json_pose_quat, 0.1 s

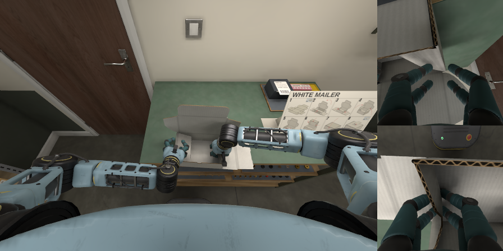R 376 -148 869, 9 0 -100, 1 100 0, 0, tips 18 -7 130, 19 6 131, -19 5 130, -19 -9 131. L 386 53 947, 79 -7 -61, 20 97 16, 27, tips 18 22 131, 19 -21 130, -19 -22 131, -19 22 131. Base. Head 0 58. Camera 121 -1 1539, 53 0 -85, 0 -100 0
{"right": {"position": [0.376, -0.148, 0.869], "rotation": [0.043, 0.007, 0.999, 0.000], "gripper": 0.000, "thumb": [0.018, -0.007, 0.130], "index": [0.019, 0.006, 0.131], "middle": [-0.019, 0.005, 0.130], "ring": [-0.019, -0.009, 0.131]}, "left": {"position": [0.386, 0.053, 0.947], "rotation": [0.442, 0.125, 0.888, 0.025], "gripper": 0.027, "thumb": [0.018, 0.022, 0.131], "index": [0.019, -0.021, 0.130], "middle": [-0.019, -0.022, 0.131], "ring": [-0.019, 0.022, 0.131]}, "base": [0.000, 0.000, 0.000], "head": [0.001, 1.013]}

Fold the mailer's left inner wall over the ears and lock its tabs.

{"right": {"position": [0.376, -0.148, 0.866], "rotation": [0.043, 0.007, 0.999, 0.001], "thumb": [0.019, 0.018, 0.114], "index": [0.019, -0.032, 0.102], "middle": [-0.019, -0.030, 0.102], "ring": [-0.019, 0.028, 0.103]}, "left": {"position": [0.387, 0.052, 0.943], "rotation": [0.410, 0.119, 0.904, 0.025], "gripper": 0.039, "thumb": [0.018, 0.033, 0.131], "index": [0.019, -0.026, 0.129], "middle": [-0.019, -0.033, 0.131], "ring": [-0.019, 0.033, 0.131]}, "head": [0.002, 1.013]}
